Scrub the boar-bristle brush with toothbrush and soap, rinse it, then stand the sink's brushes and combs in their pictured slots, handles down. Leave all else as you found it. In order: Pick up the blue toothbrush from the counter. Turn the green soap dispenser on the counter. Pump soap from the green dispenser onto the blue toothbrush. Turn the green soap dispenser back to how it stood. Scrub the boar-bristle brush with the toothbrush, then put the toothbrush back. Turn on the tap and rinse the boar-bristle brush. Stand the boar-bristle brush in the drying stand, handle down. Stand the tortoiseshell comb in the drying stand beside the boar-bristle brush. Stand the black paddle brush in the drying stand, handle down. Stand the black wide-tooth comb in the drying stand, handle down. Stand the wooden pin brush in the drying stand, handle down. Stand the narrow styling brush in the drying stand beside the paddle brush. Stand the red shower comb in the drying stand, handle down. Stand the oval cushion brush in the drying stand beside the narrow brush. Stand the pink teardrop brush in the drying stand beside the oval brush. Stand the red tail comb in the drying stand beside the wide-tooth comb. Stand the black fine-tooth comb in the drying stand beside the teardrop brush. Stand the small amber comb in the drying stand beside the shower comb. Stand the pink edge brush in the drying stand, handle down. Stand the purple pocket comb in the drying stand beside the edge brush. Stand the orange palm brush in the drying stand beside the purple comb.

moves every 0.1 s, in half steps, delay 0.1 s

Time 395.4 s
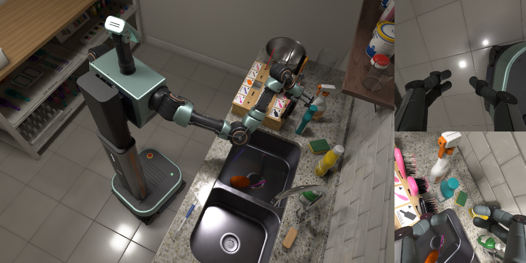C556 R639746452563577496556451433042t500470630i512529631m488529630e562758417 L386948544495599514573513433032t500525645i512476647m488477646e382814513

R473576440493466552500
R477594443496472554500
R482602448499476551500
R483610450502480546500
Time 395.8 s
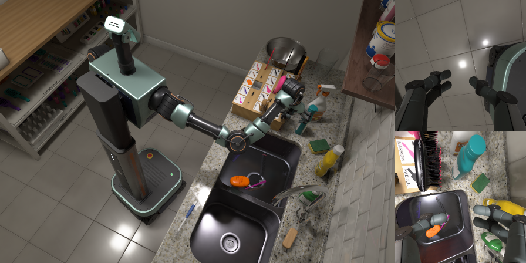C556 R633764441532595503583474451042t500470630i512529631m488529630e559750402 L386948544495599514573513433032t500525645i512476647m488477646e382814513

R481616451502482544500
R481616461500484535500
R477624476499484527500
R476626490497486515500
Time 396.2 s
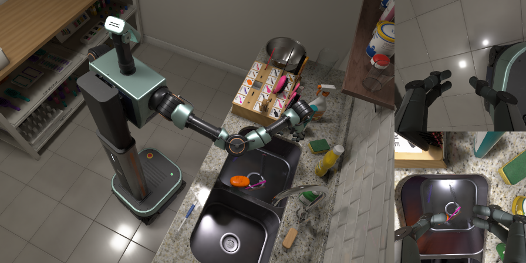C556 R629788432503600507593500462042t500470630i512529631m488529630e557753400 L386948544495599514573514433032t500525645i512476647m488477646e382814513

R474626501496486509500
R475628509495488505500
R476630513496490501500
R479632516496492499500
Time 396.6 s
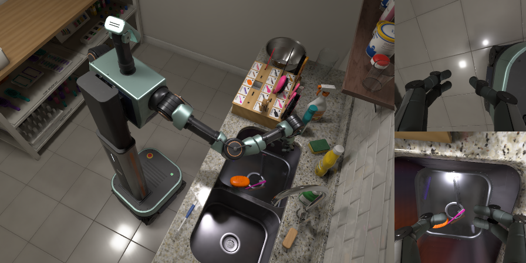C556 R625815432495600504596506471042t500470630i512529631m488529630e554761400 L385948544495599514573513433032t500525645i512476647m488477646e382814513

R479630516497494496500
R481628518497494496500
R481626518497494494500
R483604517497496494500
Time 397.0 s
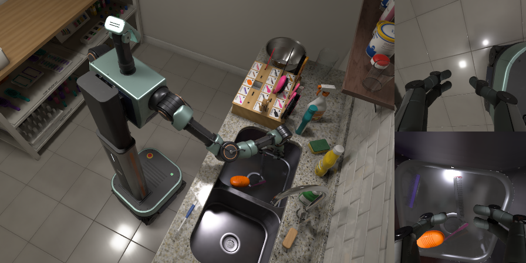C556 R621843435497600502597504476042t500470630i512529631m488529630e550775404 L386948544495599514573514433032t500525645i512476647m488477646e382814513

R486576515497498494500
R491538508
hold
R498498498500500498500
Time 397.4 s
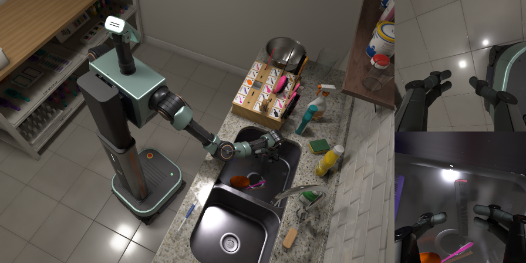C556 R619857438499600500597501477042t500470630i512529631m488529630e546783410 L386948544495599514573513433032t500525645i512476647m488477646e382814513

hold
hold
R500514502
R500532502
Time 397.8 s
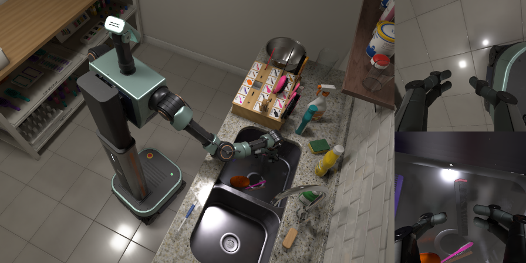C556 R619857438500600500597500477042t500470630i512529631m488529630e546783410 L385948544495599514573514433032t500525645i512476647m488477646e382814513

R500546502
R500546500500500498500
R500536500
R498522500
